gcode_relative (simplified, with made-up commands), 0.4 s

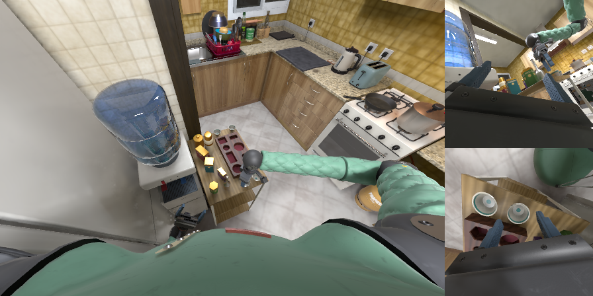R 452 -162 73, 0 0 -100, -79 62 0, 70. L 328 128 16, 41 -54 73, -18 -84 -52, 110. Base. Head -4 54. Camera 128 -8 833, 58 -4 -81, -7 -100 0

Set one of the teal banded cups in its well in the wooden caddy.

T1 G91 G1 X0.0 Y0.2 Z-17.9
